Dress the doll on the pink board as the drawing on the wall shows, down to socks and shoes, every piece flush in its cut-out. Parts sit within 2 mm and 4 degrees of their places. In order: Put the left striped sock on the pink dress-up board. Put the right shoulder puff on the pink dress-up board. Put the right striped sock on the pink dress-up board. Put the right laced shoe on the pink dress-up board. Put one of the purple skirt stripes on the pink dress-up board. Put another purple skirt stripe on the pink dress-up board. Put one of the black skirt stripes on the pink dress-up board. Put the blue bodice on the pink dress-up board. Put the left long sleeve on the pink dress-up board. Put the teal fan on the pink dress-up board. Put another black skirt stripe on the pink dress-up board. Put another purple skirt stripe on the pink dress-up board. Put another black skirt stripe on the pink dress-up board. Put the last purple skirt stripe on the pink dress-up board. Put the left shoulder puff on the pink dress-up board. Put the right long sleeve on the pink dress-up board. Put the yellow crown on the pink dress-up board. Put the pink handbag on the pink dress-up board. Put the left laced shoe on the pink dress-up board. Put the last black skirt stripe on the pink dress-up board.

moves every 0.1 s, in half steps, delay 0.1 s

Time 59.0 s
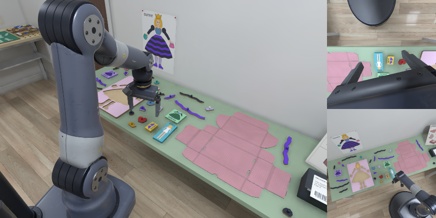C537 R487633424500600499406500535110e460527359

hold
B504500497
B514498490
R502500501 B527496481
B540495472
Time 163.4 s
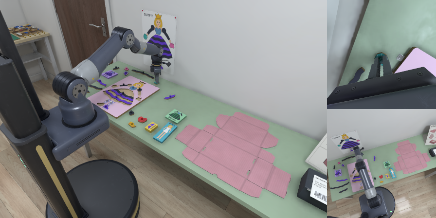C537 R496683575500600499513499401010e453583515

R475448490500530500500
R456456486500554500500
R444466486500566500500
R444478486499570502500
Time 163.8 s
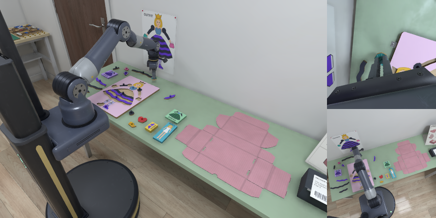C537 R488674573501600499479499402010e448572512

R444488483501572503500
R444492483501572503500
R441494483499572502500
R443496485500570500500
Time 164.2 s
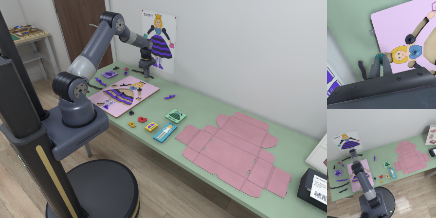C537 R475672570500600499431499427010e442564510

R444498483500572500500
R444498483499572502500
R443500485499572502500
R443500485500572500500
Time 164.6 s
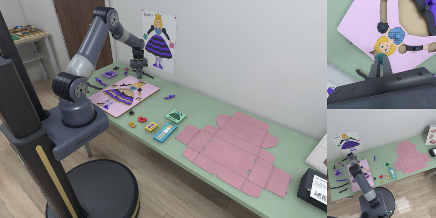C537 R463672567499600499404499473010e436559509

R444498483500572500500
R444498483500572500500
R444498483500572500500
R441498483502574501500
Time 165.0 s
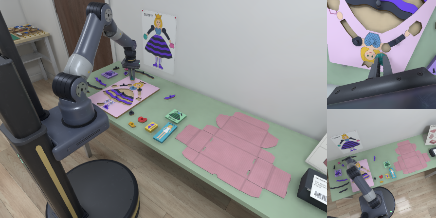C537 R450672564500600499404500527010e429554508

R443498485502572501500
R444498483499572502500
R443498485499572502500
R445500484500572500500
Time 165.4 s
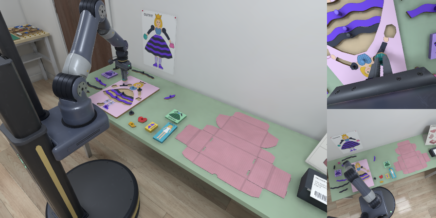C537 R438672561499600499431500573010e423551507

R444502483500572500500
R444508483500572500500
R447518485500566500500
R456526486500556500500
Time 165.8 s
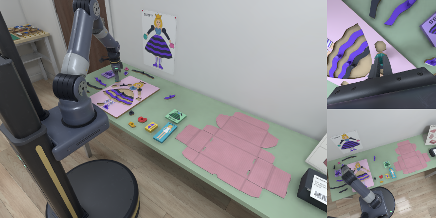C537 R426674558500600499477501597010e416549507

R475532490500534500500
R492532497
R501520498
R501506498
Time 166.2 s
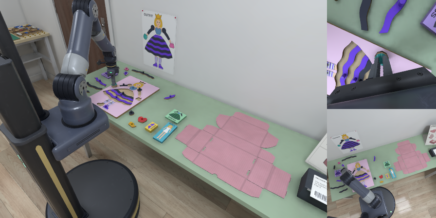C537 R422681558500600499492501600010e415552510

hold
hold
R501500498500502500500
R498500499
R498502499
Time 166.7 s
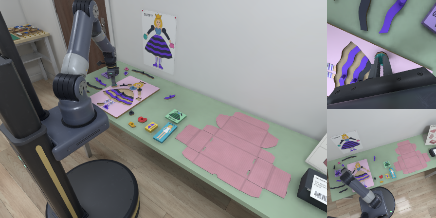C537 R422681558500600499492501600010e415553510

R501502498
R501504498
R501508498
R499510497
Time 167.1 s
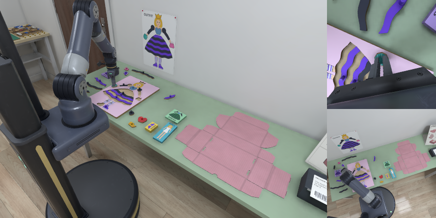C537 R422682558500600499492501600010e415554511

R501508498
hold
hold
hold
R499500497500500500514
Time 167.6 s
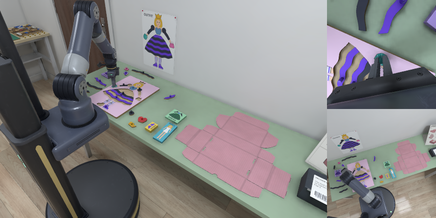C537 R422684558500600499492501600010e415554511

hold
hold
hold
hold
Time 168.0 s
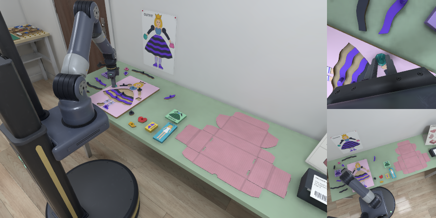C537 R422684558500600499492501600024e415554512

R501498498
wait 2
R498478499
R493458500502496501500
R473454501502486501500
R451462505500474500500
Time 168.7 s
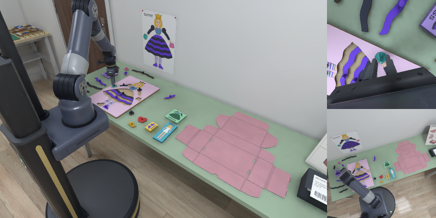C537 R420677558500600500488500599024e413550508

R428474509500464500500
R414484511500458500500
R408490514500454500500
R406496513500452500500
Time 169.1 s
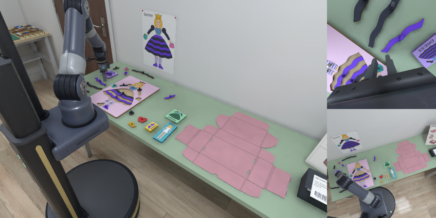C537 R402673561500600499459501591024e403549507

R407500511499452502500
R414500511499456502500
R423502510500462500500
R434506508502466501500
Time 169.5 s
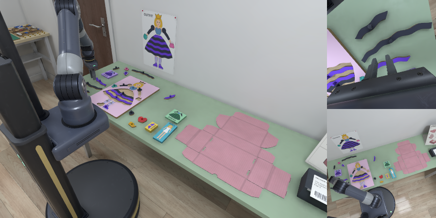C537 R383674564501600499431501572024e393552509

R448516505502474501500
R461522504500480500500
R482514502
R496504499
